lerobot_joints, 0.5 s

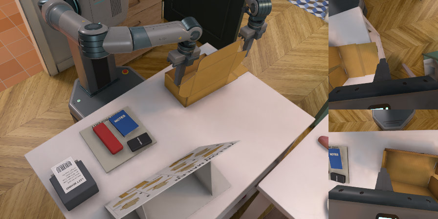R joints 107 12 -101 82 105 -94 77, 632 -33 91, -2 -15 -99, 16 98 -15, 0. L joints 100 45 -99 76 99 -90 22, 698 369 46, -1 -2 -100, 16 99 -2, 0. Torso joints 554. Base. Camera 1187 -677 1021, -42 43 -80, 69 72 3
{"right_j1.pos": 106.6, "right_j2.pos": 11.8, "right_j3.pos": -100.7, "right_j4.pos": 81.8, "right_j5.pos": 105.1, "right_j6.pos": -93.6, "right_j7.pos": 77.1, "right_grip.pos": 0, "left_j1.pos": 100.1, "left_j2.pos": 44.6, "left_j3.pos": -98.8, "left_j4.pos": 76.0, "left_j5.pos": 98.6, "left_j6.pos": -90.1, "left_j7.pos": 21.6, "left_grip.pos": 0, "t1.pos": 553.5, "forward.pos": 0.0, "left.pos": 0.0, "turn_left.pos": 0.0}

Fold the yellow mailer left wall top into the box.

{"right_j1.pos": 105.7, "right_j2.pos": 12.0, "right_j3.pos": -101.1, "right_j4.pos": 81.9, "right_j5.pos": 104.6, "right_j6.pos": -92.5, "right_j7.pos": 77.0, "right_grip.pos": 0, "left_j1.pos": 98.5, "left_j2.pos": 44.8, "left_j3.pos": -99.2, "left_j4.pos": 76.2, "left_j5.pos": 97.5, "left_j6.pos": -88.2, "left_j7.pos": 21.6, "left_grip.pos": 0, "t1.pos": 552.7, "forward.pos": -0.1, "left.pos": 0.0, "turn_left.pos": 0.0}
